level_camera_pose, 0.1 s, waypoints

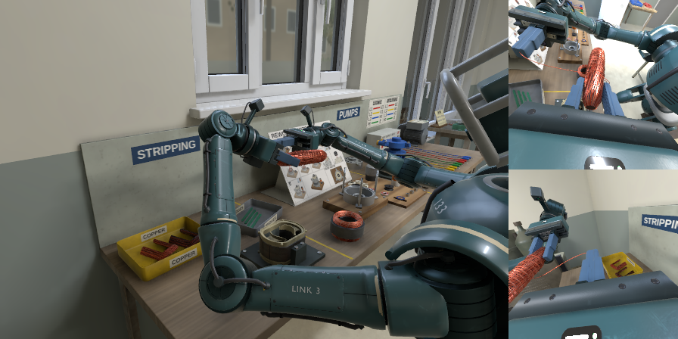R 59 218 862, -84 1 -55, -55 0 84, 0. L 84 221 718, 77 45 45, 51 1 -86, 34. Base. Camera 521, 0 32 95, 100 0 0
R515555466416501445445500584000 L521555430577545545551501414034 B500500500

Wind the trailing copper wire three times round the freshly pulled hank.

R517547462420493440440500580000 L519564432570555546555500417000
